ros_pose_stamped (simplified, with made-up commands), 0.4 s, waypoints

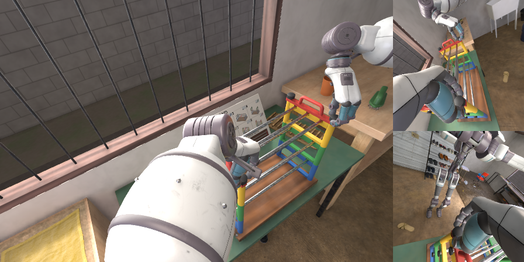R 623 -207 414, 7 -6 -100, -80 60 -9, 24, tips 21 34 153, 34 78 155, 9 79 154. L 624 212 415, -2 8 -100, -35 93 9, 24, tips 21 -33 153, 34 -78 155, 9 -77 154. Base. Camera 364 445 918, 68 -31 -67, -51 -85 -13
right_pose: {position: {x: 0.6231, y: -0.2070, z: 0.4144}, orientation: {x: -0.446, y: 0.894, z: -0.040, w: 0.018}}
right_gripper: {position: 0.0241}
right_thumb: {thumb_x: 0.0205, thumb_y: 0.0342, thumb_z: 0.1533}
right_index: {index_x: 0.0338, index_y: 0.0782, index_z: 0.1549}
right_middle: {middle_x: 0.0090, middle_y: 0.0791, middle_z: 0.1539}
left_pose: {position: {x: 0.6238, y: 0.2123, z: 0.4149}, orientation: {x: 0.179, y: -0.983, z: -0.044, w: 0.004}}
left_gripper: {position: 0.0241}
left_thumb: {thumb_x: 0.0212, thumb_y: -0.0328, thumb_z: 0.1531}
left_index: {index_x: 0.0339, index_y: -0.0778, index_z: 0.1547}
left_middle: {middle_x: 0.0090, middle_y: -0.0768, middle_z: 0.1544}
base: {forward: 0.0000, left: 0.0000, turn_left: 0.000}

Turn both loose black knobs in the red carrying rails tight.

right_pose: {position: {x: 0.6239, y: -0.2084, z: 0.4142}, orientation: {x: -0.087, y: 0.995, z: -0.042, w: 0.001}}
right_gripper: {position: 0.0081}
right_thumb: {thumb_x: 0.0226, thumb_y: 0.0463, thumb_z: 0.1504}
right_index: {index_x: 0.0328, index_y: 0.0714, index_z: 0.1530}
right_middle: {middle_x: 0.0090, middle_y: 0.0733, middle_z: 0.1527}
left_pose: {position: {x: 0.6237, y: 0.2120, z: 0.4147}, orientation: {x: -0.189, y: -0.981, z: -0.045, w: -0.009}}
left_gripper: {position: 0.0078}
left_thumb: {thumb_x: 0.0221, thumb_y: -0.0446, thumb_z: 0.1503}
left_index: {index_x: 0.0327, index_y: -0.0707, index_z: 0.1528}
left_middle: {middle_x: 0.0086, middle_y: -0.0716, middle_z: 0.1523}
base: {forward: -0.0001, left: -0.0001, turn_left: 0.000}
